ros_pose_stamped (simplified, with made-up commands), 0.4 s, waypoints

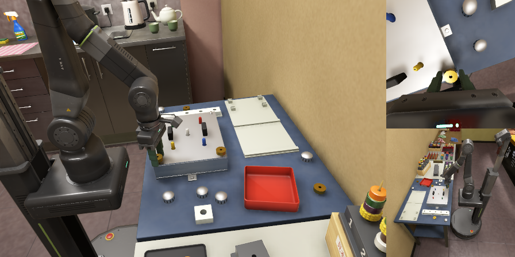R 317 -73 75, 0 0 -100, -30 -95 0, 41. Base. Camera 438 -750 608, 0 84 -54, 99 -7 -10
pose: {position: {x: 0.3174, y: -0.0732, z: 0.0750}, orientation: {x: -0.988, y: 0.152, z: 0.000, w: 0.001}}
gripper: {position: 0.0410}
base: {forward: 0.0000, left: 0.0000, turn_left: 0.000}

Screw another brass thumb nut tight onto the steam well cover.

pose: {position: {x: 0.3173, y: -0.0731, z: 0.0753}, orientation: {x: -0.993, y: 0.119, z: 0.001, w: 0.001}}
gripper: {position: 0.0010}
base: {forward: 0.0001, left: 0.0000, turn_left: 0.000}
